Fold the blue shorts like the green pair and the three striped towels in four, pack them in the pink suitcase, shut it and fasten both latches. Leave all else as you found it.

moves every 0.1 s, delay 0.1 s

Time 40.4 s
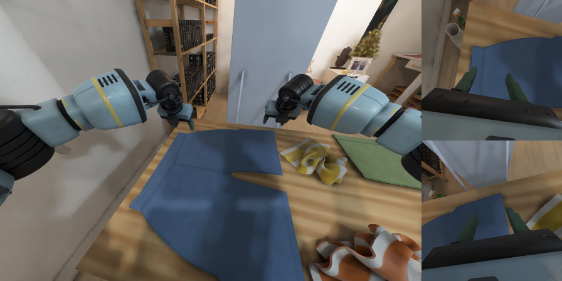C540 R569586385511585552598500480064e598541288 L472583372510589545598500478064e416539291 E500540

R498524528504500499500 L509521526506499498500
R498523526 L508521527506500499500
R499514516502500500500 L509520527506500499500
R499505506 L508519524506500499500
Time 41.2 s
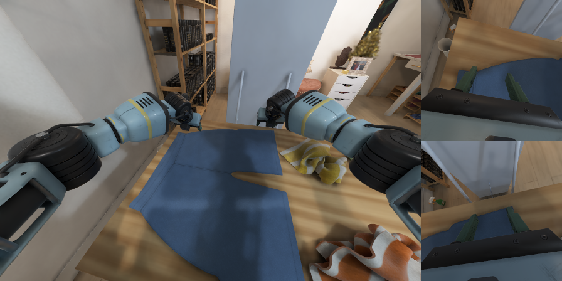C540 R567596397511582556598500480064e585547292 L477596389512582556598500479064e430547293 E500540

R501505500 L503505501
R501510500 L506510502
R501513500 L507513503
R501512500 L506512503
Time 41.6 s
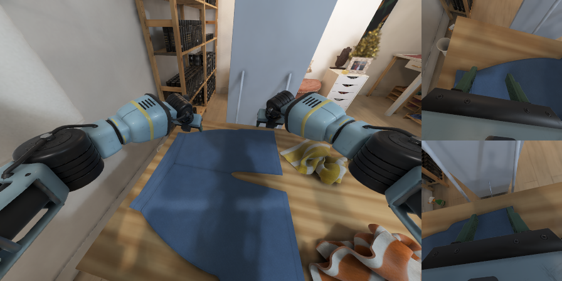C540 R568598397511582556598500480064e585548292 L478598389512582556598500479064e432548293 E500540

R501512500 L507512502
R501511500 L506511502
R500508500 L504507502
hold
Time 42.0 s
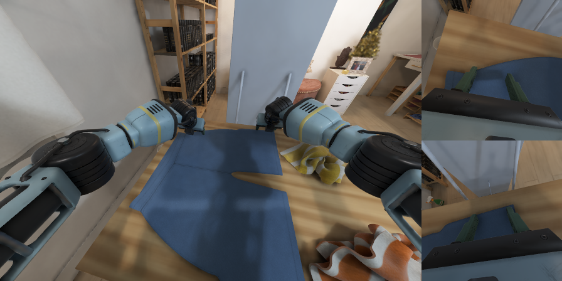C540 R568603397511582556598500480064e585550292 L480603391512582556598500479064e436551293 E500540

L500500500
hold
hold
R500501500 L500502500
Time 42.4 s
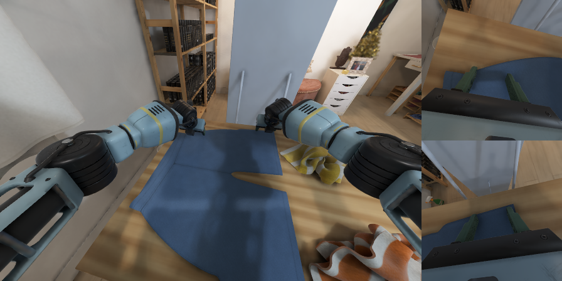C540 R568604397511582556598500480064e585551292 L481604391512582556598500479064e437551293 E500540

R500502500 L500503500
hold
R500501500
hold
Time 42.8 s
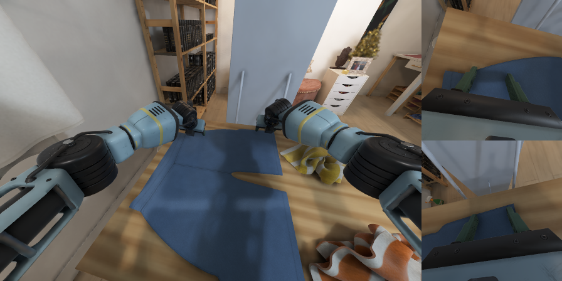C540 R568605397511582556598500480064e585551292 L481605391512582556598500479064e437552293 E500540

hold
R500502500 L500502500
R500503500 L500503500
hold
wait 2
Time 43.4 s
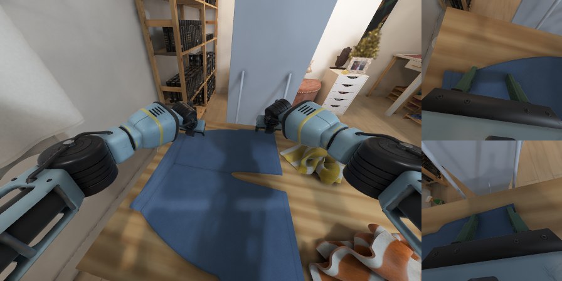C540 R568605397511582556598500480064e584551292 L481605391512582556598500479064e437552293 E500540

R500502500500500500497 L500502500500500500497
R500502500500500500496
R500502500500500500497 L500502500500500500497
hold
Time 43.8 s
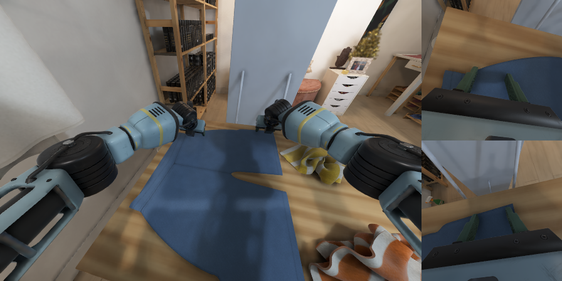C540 R568605397511582557598500480058e585551292 L481605391512582557598500479058e437552293 E500540

R501502500499501500497 L499502501500499501497
hold
R500502500500500500497 L499502500499500500497
hold
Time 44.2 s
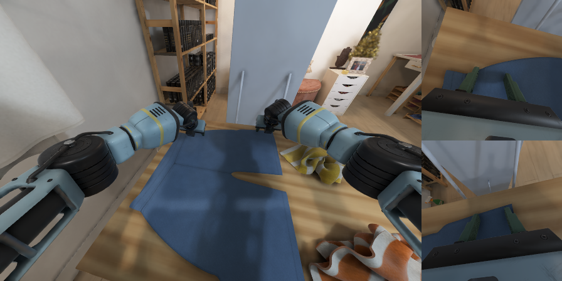C540 R568605397512582556598500479053e584551292 L481605391512582557598500480053e437552293 E500540

R501502500500500500497 L499502501500500500497
L499502501500500501500
R501502500499500500497 L499502500500500501497
hold
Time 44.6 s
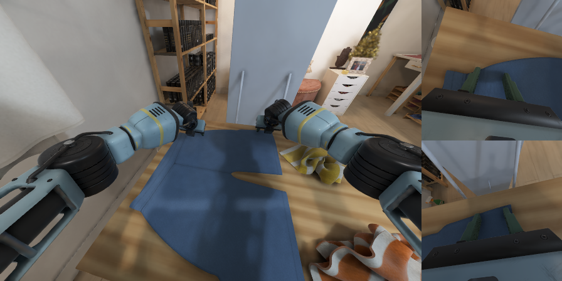C540 R568605397511582556598500480047e585551292 L481605391512582556598500479047e437552293 E500540

R501502501500500500497 L499502501500500500497
hold
R501502500500500500497 L499502500499499501497
hold
